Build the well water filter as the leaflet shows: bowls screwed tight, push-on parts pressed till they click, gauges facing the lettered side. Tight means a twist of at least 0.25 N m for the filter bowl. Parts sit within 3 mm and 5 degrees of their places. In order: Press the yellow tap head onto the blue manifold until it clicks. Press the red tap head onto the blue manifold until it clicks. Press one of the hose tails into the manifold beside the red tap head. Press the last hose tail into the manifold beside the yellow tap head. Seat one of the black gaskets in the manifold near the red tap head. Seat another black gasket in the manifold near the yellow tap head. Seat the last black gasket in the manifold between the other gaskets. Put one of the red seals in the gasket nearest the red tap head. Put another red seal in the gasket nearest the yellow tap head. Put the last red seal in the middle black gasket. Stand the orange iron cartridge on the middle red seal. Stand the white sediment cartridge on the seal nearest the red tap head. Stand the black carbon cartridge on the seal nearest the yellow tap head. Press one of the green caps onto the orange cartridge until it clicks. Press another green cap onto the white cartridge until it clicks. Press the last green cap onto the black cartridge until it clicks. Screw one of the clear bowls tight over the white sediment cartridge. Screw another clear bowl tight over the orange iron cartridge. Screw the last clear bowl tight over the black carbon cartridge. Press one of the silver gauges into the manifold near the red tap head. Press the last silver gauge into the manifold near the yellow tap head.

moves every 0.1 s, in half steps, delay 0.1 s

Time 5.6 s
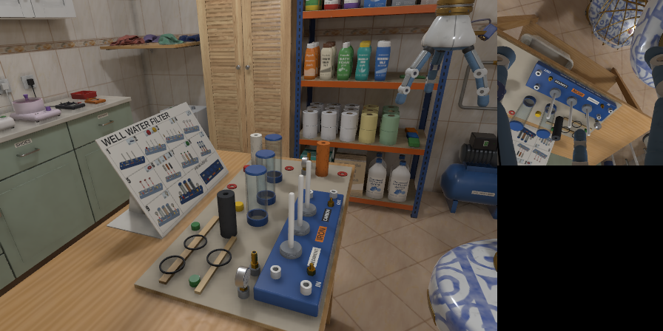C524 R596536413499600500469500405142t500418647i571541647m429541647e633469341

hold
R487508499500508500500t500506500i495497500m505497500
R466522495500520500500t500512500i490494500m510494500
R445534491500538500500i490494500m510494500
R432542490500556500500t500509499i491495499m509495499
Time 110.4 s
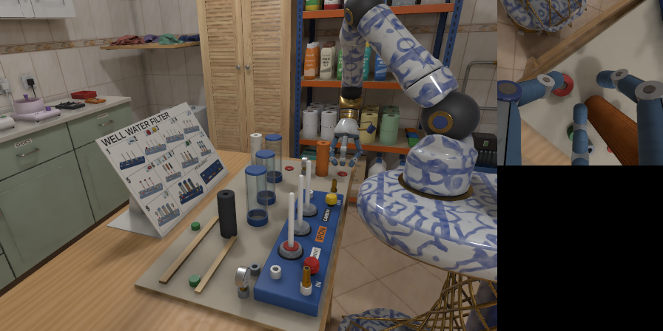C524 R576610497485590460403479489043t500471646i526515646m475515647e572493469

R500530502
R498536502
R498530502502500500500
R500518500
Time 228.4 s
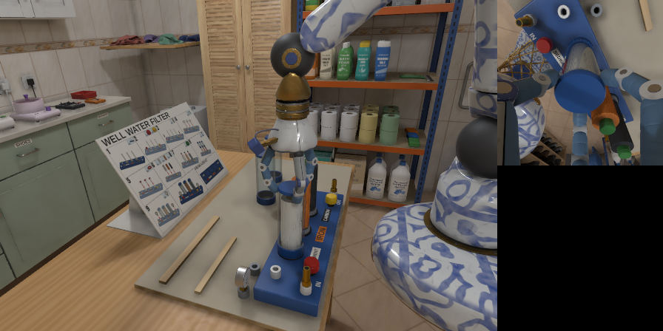C524 R519574387500600500504500600051t500466646i530516646m471516646e586469376

R500500500500608500500
R500500500502608500500
R498500502502606502500
R500498502500592500500i484498496m510487496
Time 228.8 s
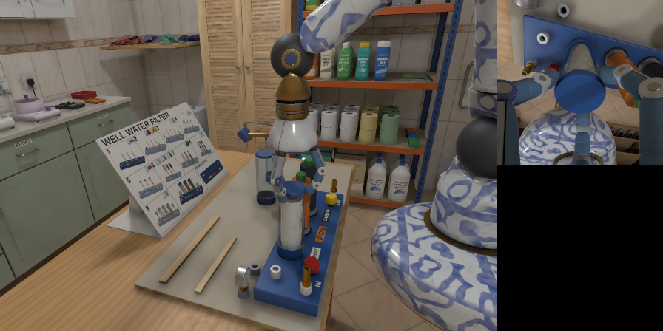C524 R519574388500600500575500566051t500466646i531511645m475523646e586469375

R500498500500572500500i484502497m507482496
R500500500500540500500t500512497i483505497m504477496
hold
R500500498500504500500
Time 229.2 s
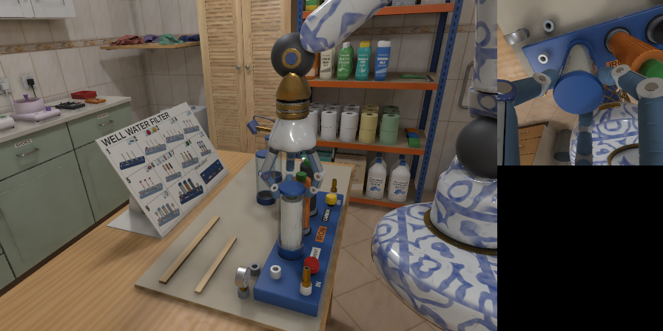C524 R519574388500600500592500539050t500466647i529512646m475522646e586469375

Ri485504496
hold
R500500498500506500500t500513496i483503496m507478494
R500500498500518500500t500514495i483501495m508477493
R500500498500530500500i482500495
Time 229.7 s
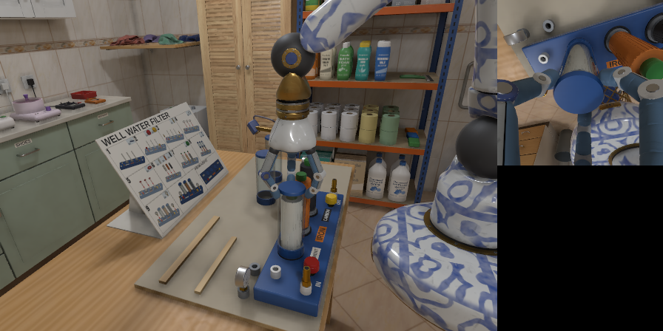C524 R519574388500600500594500534051t500466646i529514646m474521646e586469375

R500500500500536500500i481501495m508477493
R500500500500536500500
R500500500500526500500
R498500500
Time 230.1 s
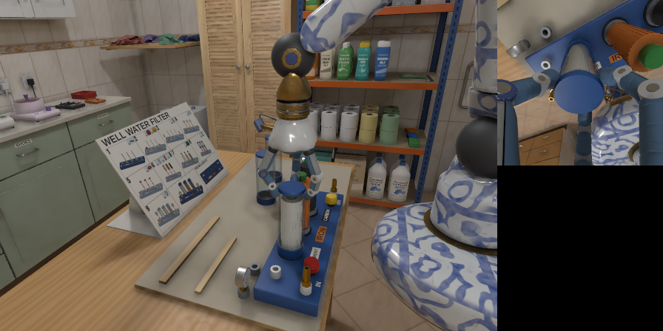C524 R519574387500600500599500516051t500466646i529517646m472517646e586469375

hold
hold
Rt500507498i490498497m506493497
Rt500499500i500499500m501500500
Ri501500500m499500500
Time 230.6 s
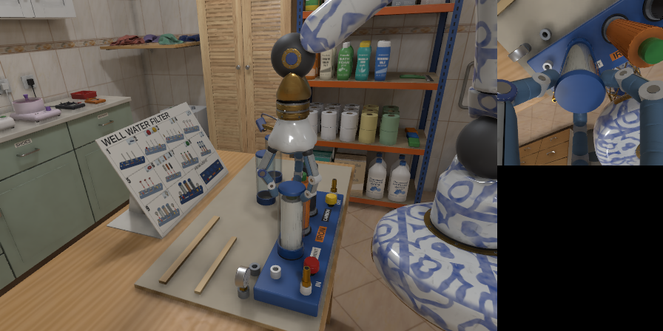C524 R519574387500600500599500514052t500465646i529517646m471518646e586469375

Rt500498500i502501500m499500500
Rt500498500i502502500m499499500
Rt500497500i502502500m498500500
Ri502502500m497500500
Rt500499500i502501500
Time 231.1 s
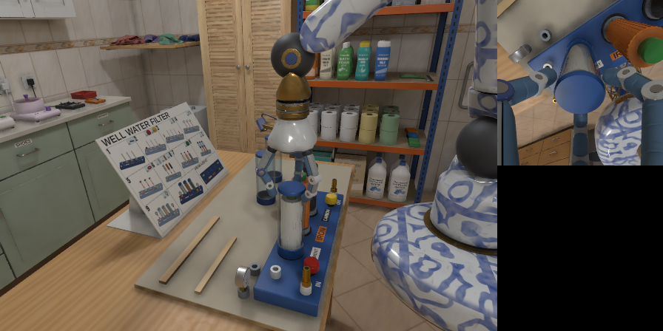C524 R519574388500600500599500512060t500461646i532519647m467518647e586469375

Ri502501500m498501500
hold
Rt500499500m499501500
Ri501500500
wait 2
R500476502t500497500i503501500m497502500
R499456506500496500500
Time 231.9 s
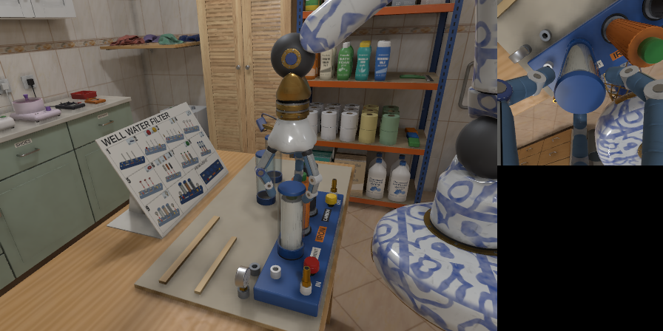C524 R519572388500600499599500512063t500460646i534520647m466520647e587468375

R498456519500486500500
R493468534500474500500
R489482553500456500500
R489492566500440500500
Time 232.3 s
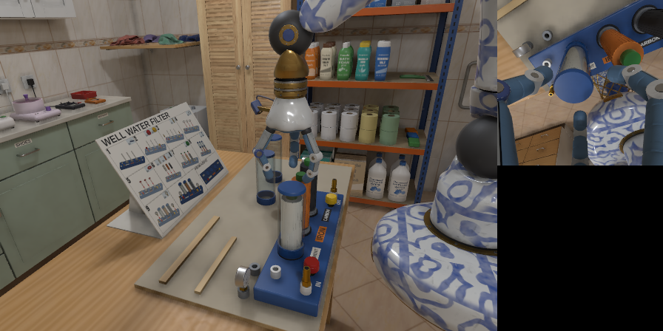C524 R517565397500600499593500538068t500458646i536521647m464521647e588468377

R487500574500432500500
R487506581500426500500e460508502
R487510583500424500500
R487512581500424502500
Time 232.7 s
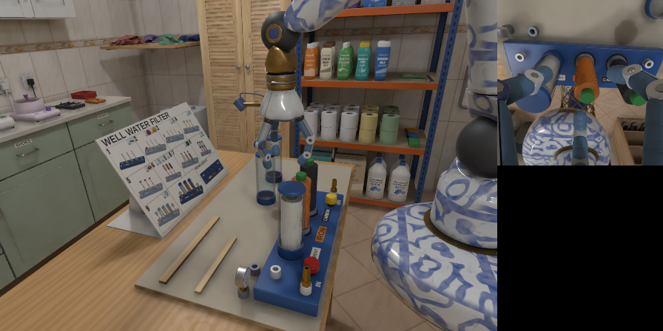C524 R515566412500600499564501577068t500458646i536521647m464521647e580470378

R489516582500424502500
R488518580502424502500
R486518579502424502500
R487516581500424502500
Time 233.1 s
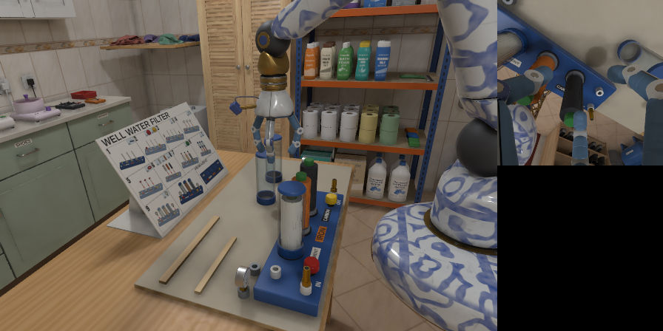C524 R512570430500600500512500599068t500458646i536521647m464521647e570474385

R488516580500424500500
R488518578500426502500
R487518574500430502500
R490516570500438502500
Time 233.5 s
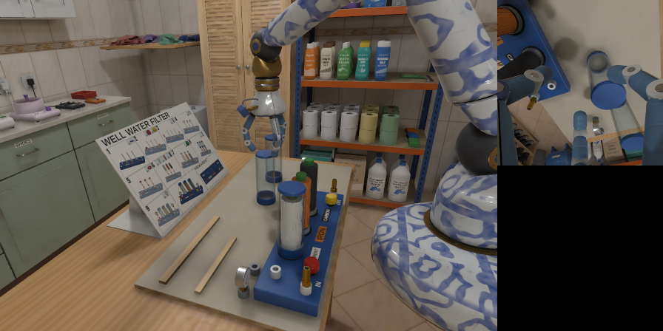C524 R509573447500600499457501590068t500458646i536521647m464521647e562480395

R491514561500454502500
R491510553502472502500
R494506530502486500500
R500502508
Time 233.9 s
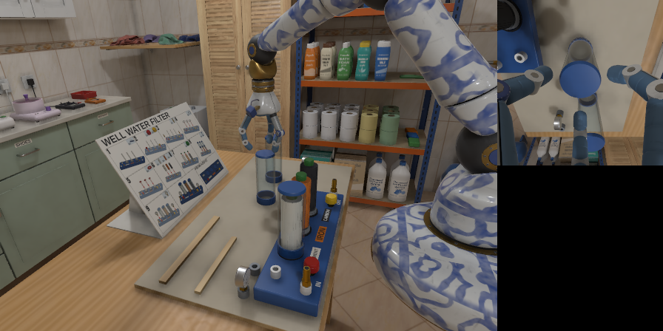C524 R507576458500600500437501577068t500458646i536521647m464521647e559485403

hold
hold
R502514500500502502500
R502528502
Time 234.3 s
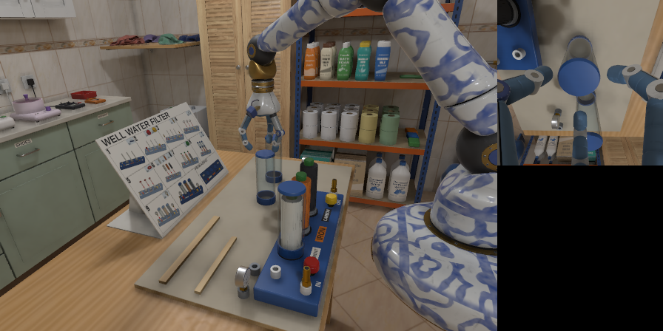C524 R508577458500600500437500577068t500458646i536521647m464521647e559485403

R502534502
R502530500
R500518500
R500506500
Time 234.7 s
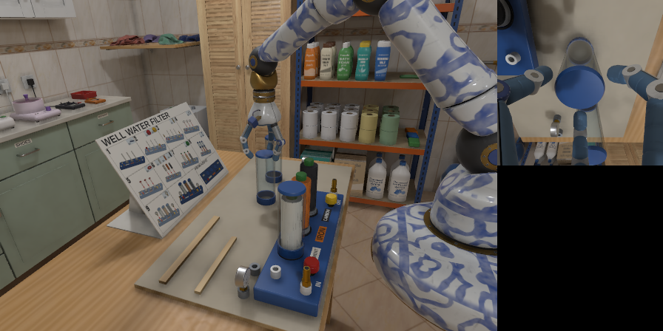C524 R508583458500600500437500578068t500458646i536521647m464521647e557486404

hold
Rt500502500i498499500m502499500
Rt500504500i496498500m504497500
Rt500504500
Rt500504500i496498500m504497500
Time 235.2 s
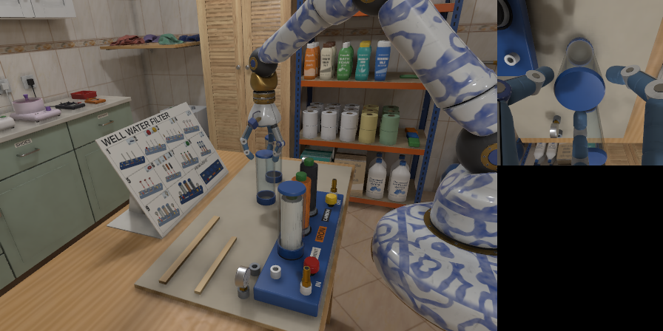C524 R508583458499600500437500578062t500461646i534519647m466519647e557486404

Rt500504500i496498500m504498500
Rt500504500i496498500m504498500
Rt500504500i496498500m504498500
Rt500499500i500499500m504498500
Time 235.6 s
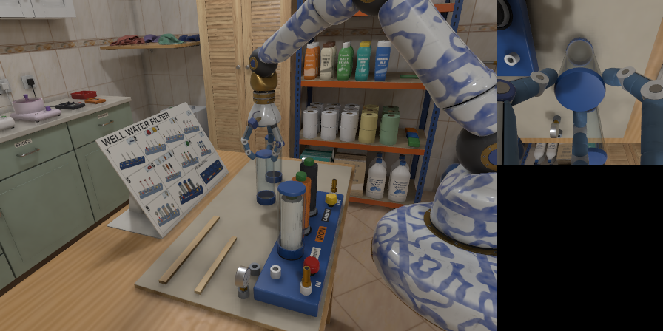C524 R508583458499600500437500578054t500464647i531518647m471517647e557486404

Rm504498500
Rt500504499i495497498m504498498
Rt500512498i486492496m512493496
Rt500518495i479488492m519489492
Rt500517494i478487491m520488491
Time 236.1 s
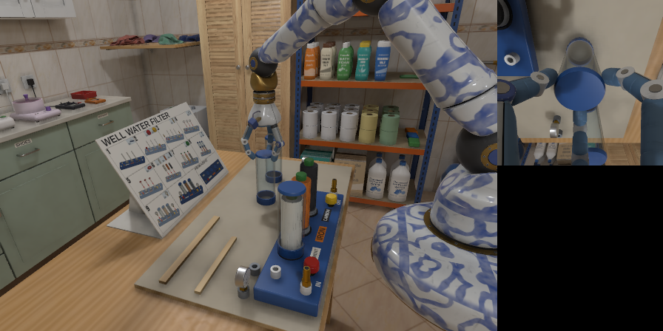C524 R508583458499600500437500578051t500465646i530517646m473516646e557486404

Rm520489491
hold
Rt500516495
hold
R500494500
R502468498500496500500
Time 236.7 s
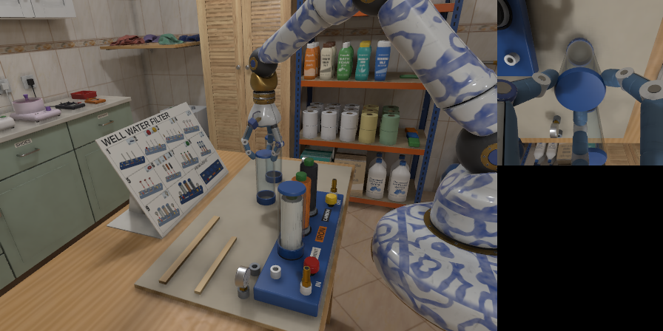C524 R508583458499600500437500578050t500466646i529517646m473516646e557486404

R502440491500486500500
R508416478500464500500
R511404465500444500500
R518402451500432498500
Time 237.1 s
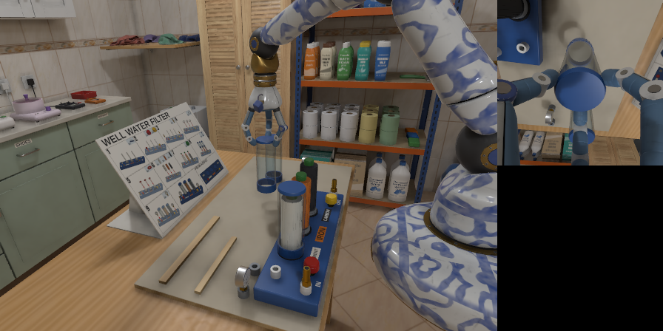C524 R509566454499600501419499559050t500466646i529517646m473516646e565480399

R520408442498428498500
R523412436498428498500
R526416429498428498500
R527420425498428498500
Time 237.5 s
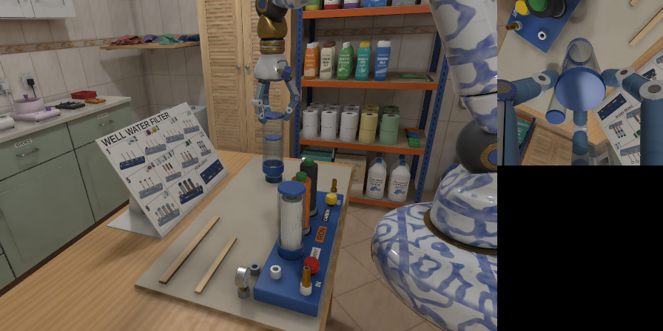C524 R515545438499600500400499502050t500466646i529517646m473516646e578472391

R526422423500428498500
R530426418498428498500
R530434418498428498500
R528448422498434498500
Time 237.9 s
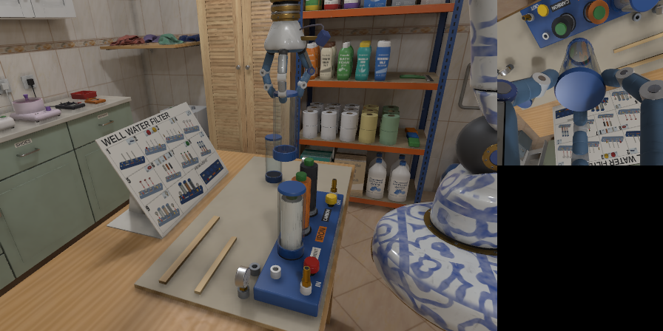C524 R521531422499600500410499456050t500466646i530517646m473516646e591468382

R527464427498444498500
R520488441498458498500
R516510458498470498500
R507530476498480500500
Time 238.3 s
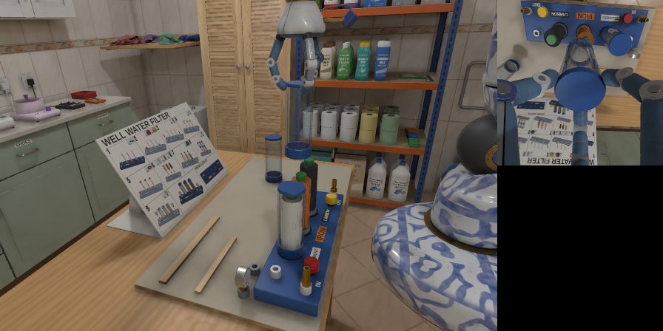C524 R525528410500600500430500429050t500466646i529517646m473516646e600467378

R505538487500488500500
R503526493
hold
hold
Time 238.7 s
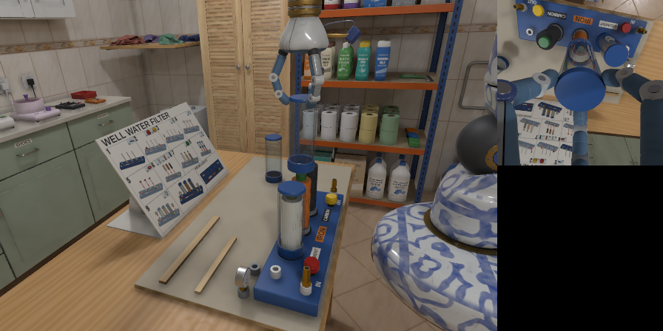C524 R526534408500600500434500425050t500466646i529517646m473516646e601467377

hold
R500516500498500498500
R500532500
R500540500
R500542500
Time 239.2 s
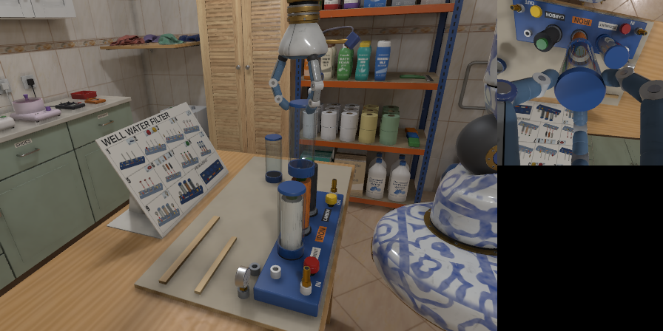C524 R526539408501600499434499425050t500466646i529517646m473516646e599467378

R500554500
R502570500
R502578500m519490492
R502580500
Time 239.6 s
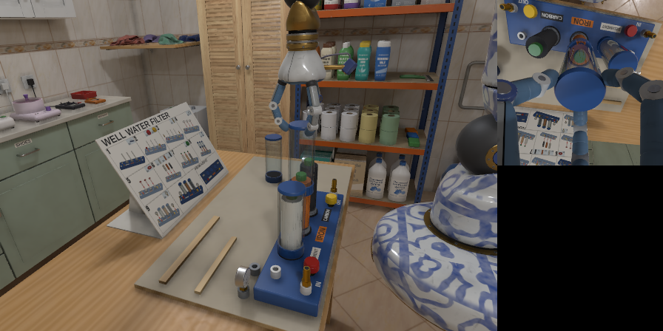C524 R526552408501600499434500425050t500466646i530517646m473516646e596467379

R500580500
R502574500
R502554500
R502532500
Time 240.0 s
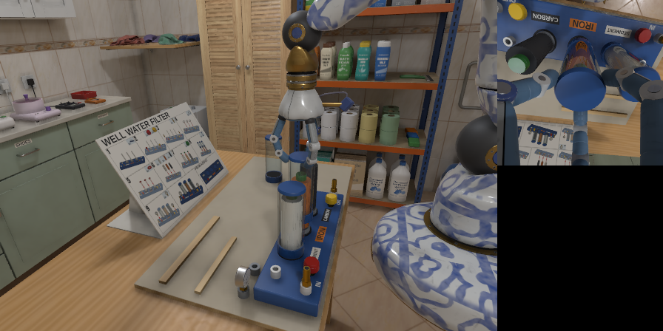C524 R526569408501600499434500425050t500466646i530517646m474516646e590468381

R500514500
R500504500
hold
hold
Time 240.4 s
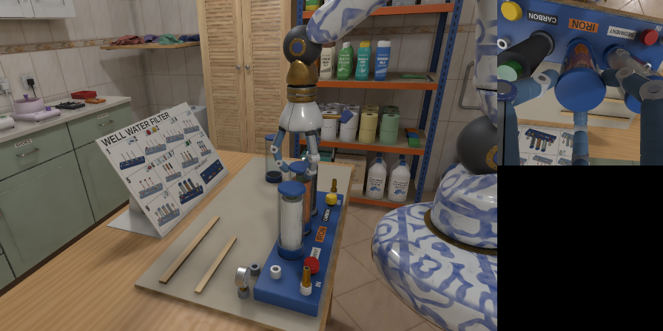C524 R526572408500600499434500425050t500466646i530517646m474516646e590468382

R500502502500528498500t500514496i481489493m516491494
R501502504500560498500t500513496i483490494m515492495
R503504503500588500500t500512496i483491494m513492495
R502504502500608500500t500511497i484491495m512492496
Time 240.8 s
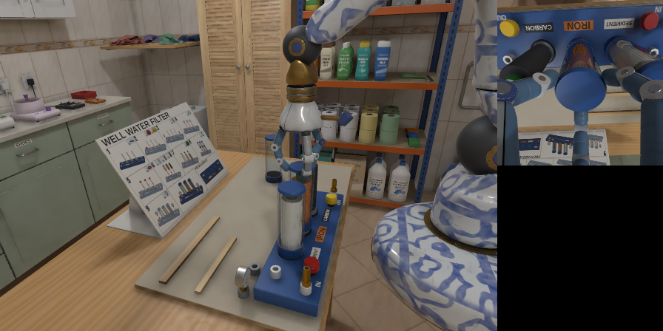C524 R526572408500600499410500457051t500466646i530517646m474517646e590468382

R502502502500614500500t500510497m511492496
R502502502502616500500i485492495
R502504502502618498500m511493496
R504504501500616500500
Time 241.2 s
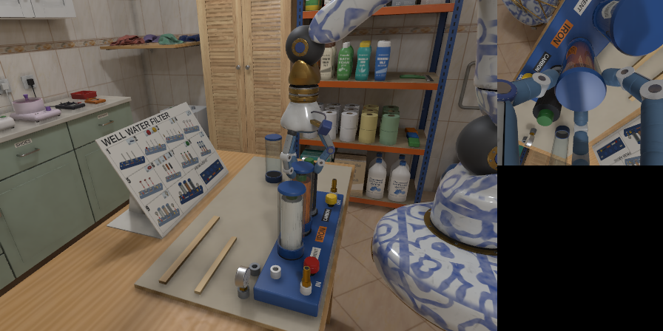C524 R526572408499600499409500541051t500466646i530517646m474516646e590468381

R504502499500616500500m511493497
R504502499500616500500m510494497
R502504500500618498500t500510498m510493497
R502504498500616498500i486493496
